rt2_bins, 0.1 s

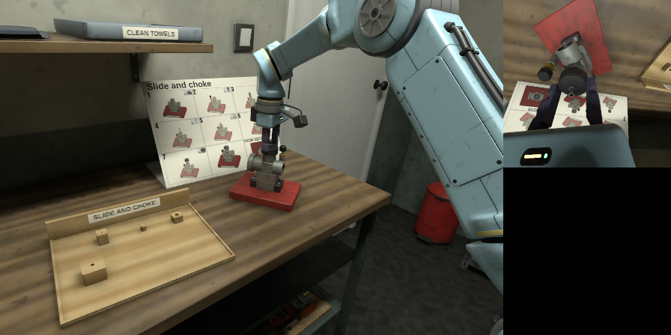R 652 -147 150, 0 0 -100, -35 94 0, 40. Base. Camera 126 350 420, 69 -59 -42, -63 -77 6

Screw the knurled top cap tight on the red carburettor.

0 131 128 128 127 127 85 250 128 128 128
